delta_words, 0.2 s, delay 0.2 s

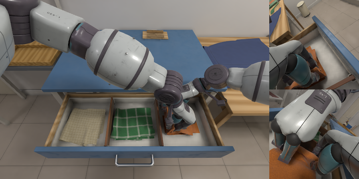R 164 558 346, -22 98 0, -98 -22 -2, 7, tips 21 47 151, 30 75 154, 5 74 155. L 170 555 250, -22 97 0, -97 -22 0, 5, tips 22 -41 153, 30 -66 154, 5 -67 154. Base. Head 0 50. Camera 596, 0 77 64, 100 0 0

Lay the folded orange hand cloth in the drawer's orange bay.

R left 1 down 3 near 1 tipleft 1 close 7t503512496i500489497m501495497 L left 1 down 2 tipaway 0 close 5t502481494i499511495m500505498 B500500500 E500500
